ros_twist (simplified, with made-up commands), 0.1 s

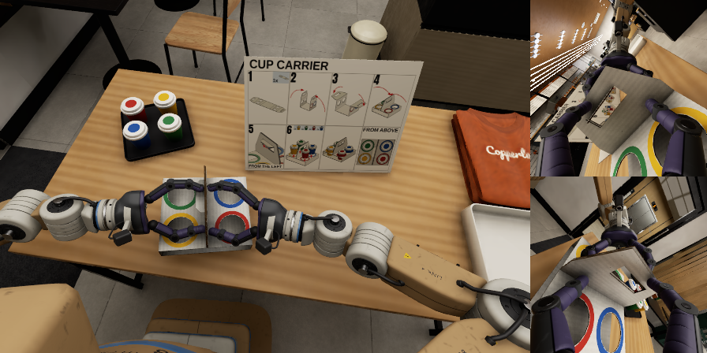R 359 -83 154, 18 98 -13, 60 0 80, 86, tips 0 -53 146, 0 50 146. L 358 -49 157, 20 -97 -13, -60 -1 -80, 79, tips 0 48 146, 0 -47 146. Base. Camera 151 -182 678, 49 0 -87, 6 -100 3

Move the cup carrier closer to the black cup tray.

right_twist: {linear: {x: 0.004, y: 0.037, z: 0.002}, angular: {x: -0.06, y: 0.01, z: 0.00}}
right_gripper: {position: 0.082}
right_thumb: {thumb_x: 0.000, thumb_y: 0.000, thumb_z: 0.000}
right_index: {index_x: 0.000, index_y: 0.000, index_z: 0.000}
left_twist: {linear: {x: 0.004, y: 0.037, z: 0.000}, angular: {x: -0.06, y: 0.01, z: 0.00}}
left_gripper: {position: 0.083}
left_thumb: {thumb_x: 0.000, thumb_y: 0.000, thumb_z: 0.000}
left_index: {index_x: 0.000, index_y: -0.017, index_z: -0.004}
cmd_vel: {linear: {x: 0.009, y: 0.142}, angular: {z: 0.19}}
